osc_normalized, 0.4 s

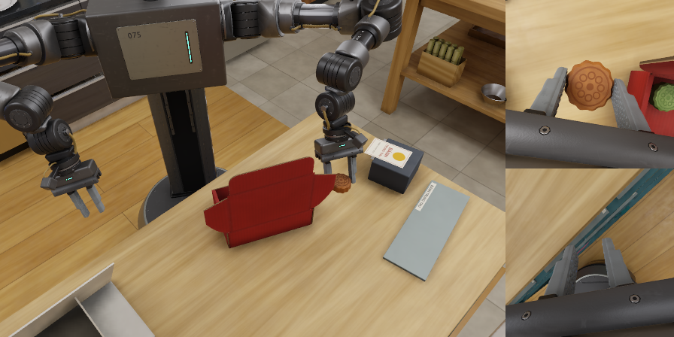R 515 -212 111, 33 21 -92, 5 -98 -21, 30. L 540 422 112, 40 6 -91, 13 -99 -1, 52. Base. Camera 1230 106 938, -68 9 -73, 16 99 -3

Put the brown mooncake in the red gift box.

[0.000, 0.000, 0.000, 0.000, 0.000, 0.000, 0.46, -0.185, -0.679, -0.004, -0.010, -0.002, 0.036, 0.12, 0.000, 0.000, 0.000]
